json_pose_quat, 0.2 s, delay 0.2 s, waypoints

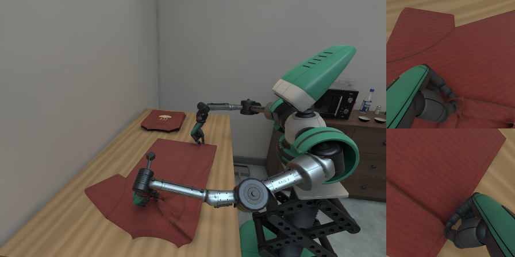R 515 -263 825, -51 3 -86, 86 -6 -51, 0, tips 14 42 124, 16 55 125, 6 45 63, -10 43 56, -22 42 51. L 663 234 831, -44 -48 -76, -90 22 39, 0, tips 14 -39 124, 16 -53 125, 6 -45 63, -10 -43 56, -22 -42 51. Base. Camera 457 855 1434, 9 -90 -42, -99 -12 4
{"right": {"position": [0.515, -0.263, 0.825], "rotation": [0.192, -0.706, -0.658, 0.180], "gripper": 0.000, "thumb": [0.014, 0.042, 0.124], "index": [0.016, 0.055, 0.125], "middle": [0.006, 0.045, 0.063], "ring": [-0.010, 0.043, 0.056], "little": [-0.022, 0.042, 0.051]}, "left": {"position": [0.663, 0.234, 0.831], "rotation": [0.347, 0.623, -0.700, 0.033], "gripper": 0.000, "thumb": [0.014, -0.039, 0.124], "index": [0.016, -0.053, 0.125], "middle": [0.006, -0.045, 0.063], "ring": [-0.010, -0.043, 0.056], "little": [-0.022, -0.042, 0.051]}, "base": [0.000, 0.000, 0.000]}

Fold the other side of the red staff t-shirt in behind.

{"right": {"position": [0.520, -0.263, 0.825], "rotation": [0.171, -0.711, -0.662, 0.164], "thumb": [0.016, 0.039, 0.124], "index": [0.016, 0.056, 0.125], "middle": [0.006, 0.045, 0.069], "ring": [-0.010, 0.041, 0.061], "little": [-0.021, 0.040, 0.058]}, "left": {"position": [0.665, 0.234, 0.829], "rotation": [0.334, 0.624, -0.706, 0.040], "thumb": [0.015, -0.038, 0.124], "index": [0.015, -0.056, 0.125], "middle": [0.006, -0.042, 0.069], "ring": [-0.009, -0.039, 0.061], "little": [-0.021, -0.041, 0.055]}}
